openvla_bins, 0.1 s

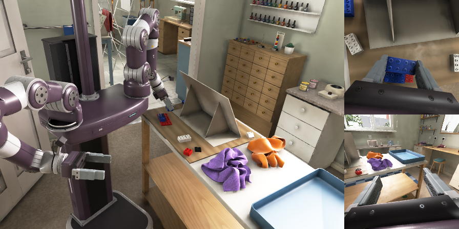R -224 172 812, 99 10 8, 5 30 -95, 94. L -15 -54 1407, 46 72 52, 21 48 -85, 63. Base. Camera 1549, 5 -87 -49

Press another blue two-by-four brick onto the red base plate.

128 128 128 128 128 128 255 126 133 132 128 125 127 143 128 128 128
